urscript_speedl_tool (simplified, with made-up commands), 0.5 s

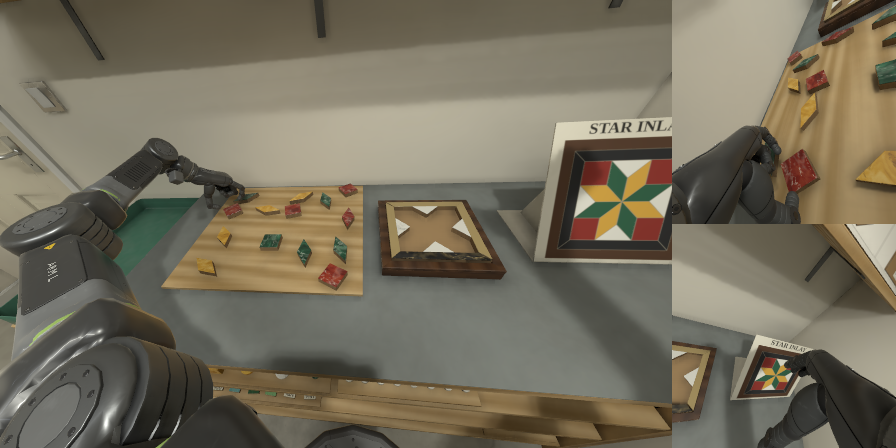R 410 62 278, 0 100 0, 58 0 81, 96, tips 15 -12 123, 21 106 124, 4 106 125, -13 107 122, -28 104 102. L -384 410 594, 0 100 0, -81 0 -58, 37, tips 15 -11 113, 15 -82 113, 7 -44 74, -9 -40 66, -21 -39 59. Base. Head 36 35. Camera 1291, -5 66 75, 100 8 0

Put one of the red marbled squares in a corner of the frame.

right: speedl(in_tool([0.000, 0.000, 0.000, 0.00, 0.00, 0.00]), a=5)
right: rq_move(0)
right: set_thumb([0.000, 0.000, 0.000])
right: set_index([0.000, 0.000, 0.000])
right: set_middle([0.000, 0.000, 0.000])
right: set_ring([0.000, 0.000, 0.000])
right: set_little([0.000, 0.000, 0.000])
left: speedl(in_tool([0.024, -0.002, 0.043, 0.00, 0.00, 0.00]), a=5)
left: rq_move(157)
left: set_thumb([0.000, 0.000, 0.000])
left: set_index([0.000, 0.000, 0.000])
left: set_middle([0.000, 0.000, 0.000])
left: set_ring([0.000, 0.000, 0.000])
left: set_little([0.000, 0.000, 0.000])
set_base([0.000, 0.000, 0.000])
set_head([0.00, 0.00])
